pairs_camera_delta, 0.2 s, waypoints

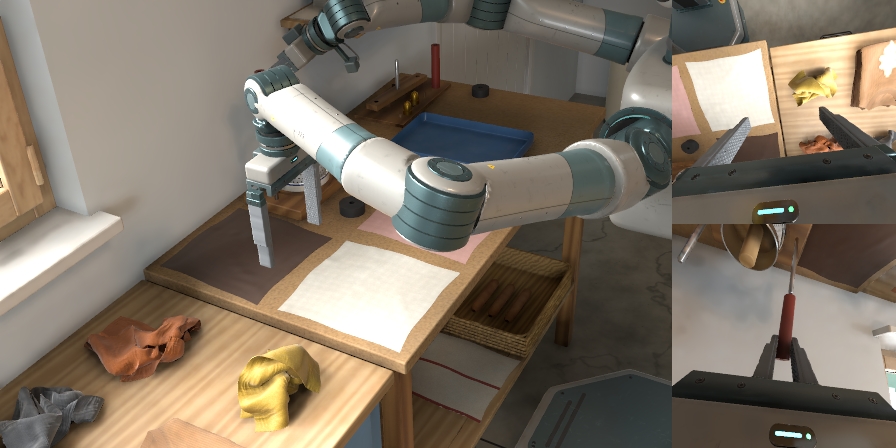R -157 -290 1736, -68 40 61, -38 53 -76, 23. L -74 22 1389, 8 84 54, -53 49 -69, 128. Base. Camera 990, -7 -84 -54

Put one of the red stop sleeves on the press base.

R: position x=+2 y=+6 z=+3 grip=-8 | L: position x=+0 y=+0 z=+0 rotation rx=+0.0 ry=+0.0 rz=+0.1 | base forward=+0 left=+0 turn_left=+0.0
